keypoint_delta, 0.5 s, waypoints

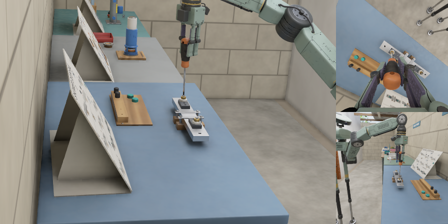R 95 447 1828, 0 100 0, 71 0 -71, 30. Base. Camera 681, 2 35 94, 100 -7 0

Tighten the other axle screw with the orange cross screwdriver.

R499495500516501463484501536 B500500500
